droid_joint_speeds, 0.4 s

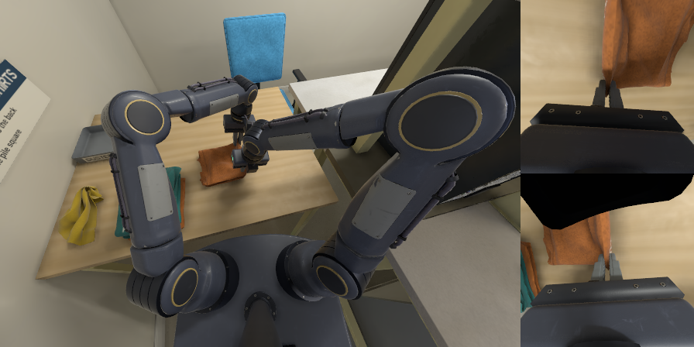R joints -33 26 3 114 -26 35 46, 398 20 53, 24 23 -94, 17 -97 -19, 7. L joints -16 52 17 70 -40 83 -127, 531 46 50, -4 20 -98, -16 97 20, 7. Torso joints 385. Base. Head -5 58. Camera 42 -6 585, 53 -5 -85, -9 -100 0

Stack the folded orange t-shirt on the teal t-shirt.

[-0.30, -0.06, 0.06, -0.40, 0.00, 0.65, 0.15, 0.94, 0.13, -0.33, 0.11, -0.01, 0.15, 0.15, -0.21, 0.96, 0.000, 0.000, 0.000, 0.000, 0.00, 0.00]
